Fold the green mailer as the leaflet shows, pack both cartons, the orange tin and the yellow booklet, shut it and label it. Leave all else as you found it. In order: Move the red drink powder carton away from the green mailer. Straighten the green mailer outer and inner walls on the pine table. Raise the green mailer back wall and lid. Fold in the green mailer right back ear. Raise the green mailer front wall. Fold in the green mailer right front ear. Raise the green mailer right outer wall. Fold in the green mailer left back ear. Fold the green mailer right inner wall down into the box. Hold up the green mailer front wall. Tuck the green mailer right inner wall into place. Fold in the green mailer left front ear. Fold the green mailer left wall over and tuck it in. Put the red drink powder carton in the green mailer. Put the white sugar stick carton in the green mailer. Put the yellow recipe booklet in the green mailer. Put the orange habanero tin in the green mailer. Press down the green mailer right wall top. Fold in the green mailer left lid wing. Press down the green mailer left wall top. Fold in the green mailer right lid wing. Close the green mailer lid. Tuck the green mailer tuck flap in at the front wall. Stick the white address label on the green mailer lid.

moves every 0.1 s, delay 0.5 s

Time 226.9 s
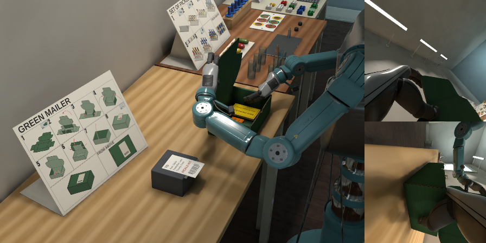C534 R567755673429564530455492411003t514536624i521553625m504555625e678719702 L531701633522527594502596472063t517491624i521413626m504415625e574719540

L503510499507504517500t491504499
Rt507529487m500490496 L503511498506505517500t491505499i501504500
L502514498506505517500t492506499i501505500
L501517499505504516500t493507499
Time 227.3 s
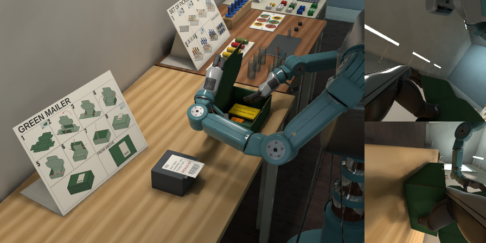C534 R567755673429564530455492411003t514536624i521553625m504555625e678719702 L533702632521520596480597484062t520490625i521412625m504415625e573719544

L501522499504504513500t493508499
L500527499502503509500t494509500i501505500
L498530501499500501500t495509500
L495529499497498494500t496509500
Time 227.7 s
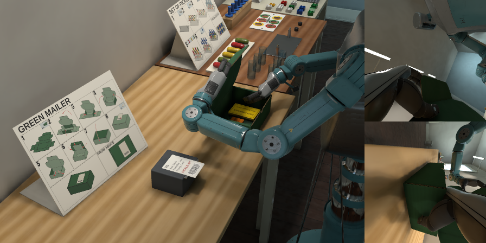C534 R567755673429564530455492411003t514536624i521553625m504555625e678719702 L536705631523516596457590496059t516488624i521413625m504415625e570716549

L492512483495497490500t497508499i501505500e503505484
L489493465493497488500t498506499e507509463
Rt505528488i498480491m501490495 L487489457489495488500t503496500m500501500e509508453
L486495460484493488500t505487501i499507500m500503500
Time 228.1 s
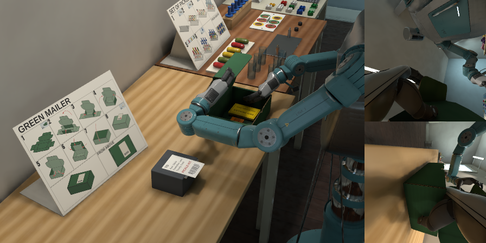C534 R567755673429564530455492411003t514536624i521553625m504555625e678719702 L537712630525513596441581504060t513489624i521414625m504415625e567713554

L486503467480492489500t504485500m500504499
L486509473477492490500t502499500i500496500m500499500
L485511476475492491500t501505500i500494500
L485512478475492491500
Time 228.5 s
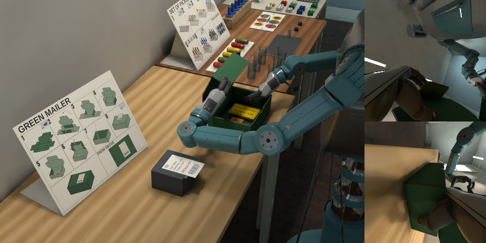C534 R567755673429564530455492411003t514536624i521553625m504555625e678719702 L534717623523516596452588497068t510498624i522415625m504414625e569715548

L486512479475492492500
L487511481477493492500
L491507489486495495500
hold
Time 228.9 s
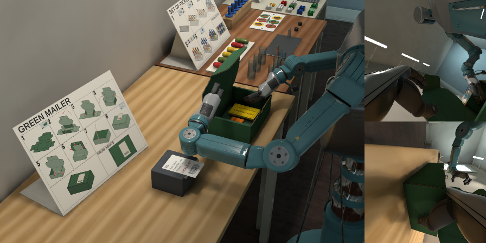C534 R567755673429564530455492411003t514535624i523553626m504555625e678719702 L528718608517540590468589467052t515486624i521420625m504417625e572715529

L499501500499500500500
Le498497498
hold
hold
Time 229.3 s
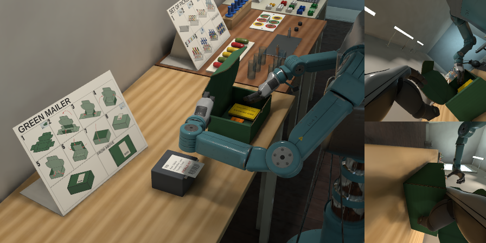C534 R567755673429564530455492411003t514535624i523553626m504555625e678719702 L522724598515568572483574434062t515492624i521415625m504414625e571708517

hold
hold
Rt506529487i497480490 L499501501
L499501502
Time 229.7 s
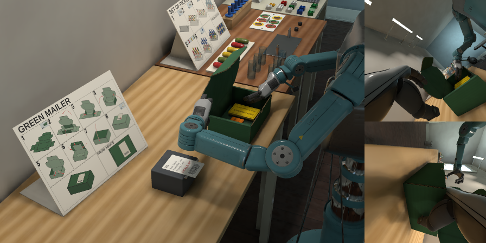C534 R567755673429564530455492411003t514535624i523553626m504555625e678719702 L522725597514571569485571431062t515492624i521415625m504414625e570707516

hold
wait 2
R500512501
R500514501
R501515501t506529487i500481490
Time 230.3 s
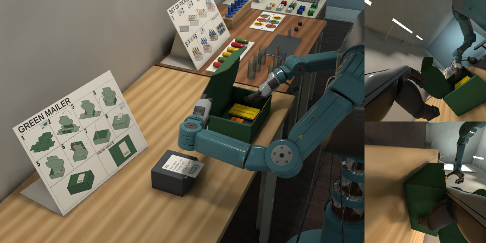C534 R567755673429564530455492411003t513536624i519553626m504555625e678719702 L521725597514571569485571431062t515492624i521415625m504414625e570707516

hold
hold
L499501501
L491506505498499500500t500494500i500506500m500506500
L475515512495497501500t500488500i500512500m500511500
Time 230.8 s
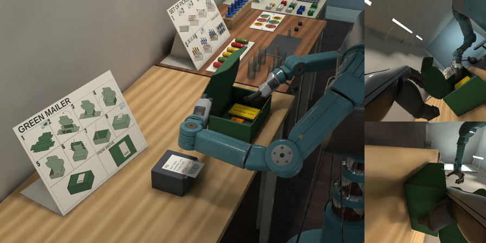C534 R567755673429564530455492411003t512535624i519553625m504555625e678719702 L522725597514571569485571431062t515492624i521415625m504414625e570707516

L471520519494496501500t500488500i500512500m500512500
L480520523495496501500t500498500i500503500m500504500
L495515523496497501500t500493499i500504499m500502499
L509507521t500500499i500502500m500502500
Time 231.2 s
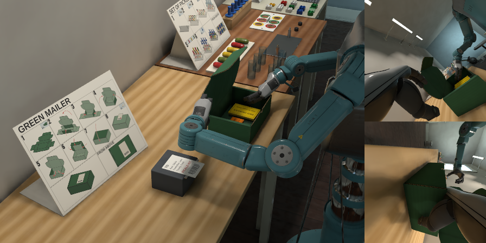C534 R567755673429564530455492411003t512535624i522552625m504555625e678719701 L521725597514571569485571431062t515491624i521415625m504414625e570707516

L520503514t500497500i500504500m500505500
L525502504i500499500m500500501
L526501499t501487498i500506499m500503499e515504478
L526500499t502476494i500514497m500507498
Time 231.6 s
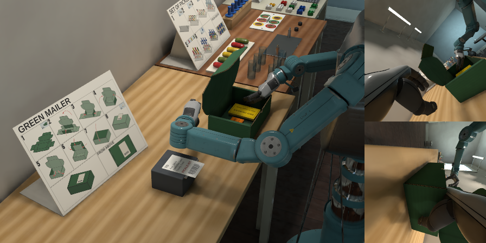C534 R567755673429564530455492411003t512535624i522552625m504555625e678719701 L512733605510576565488565425041t515482625i521426625m504425625e564706526

L527500503t502475492i500516496m500509497
L526502509t499509502i501494502m500499501
L523500514i501487503
L520496518i501484504
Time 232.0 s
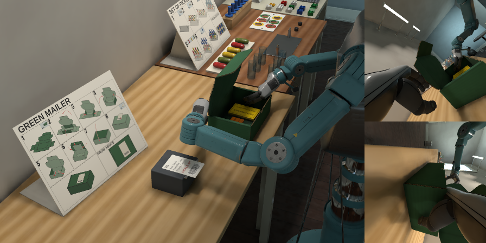C534 R567755673429564530455492411003t512535624i522552625m504555625e678719701 L521734609509577564489564424035t515478624i521429625m504428625e568710524

L516492521i500488502
L512490523
L506490525
L501491526
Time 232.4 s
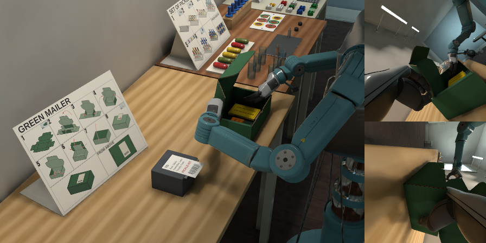C534 R567755673429564530455491411003t512535624i522552625m504555625e678719702 L532734611509577564489564424014t516464622i521438624m504433624e574711516

L496493527i500504499
L492496527i500506499m500497501
L487498526m500496501e486498523
L483500523
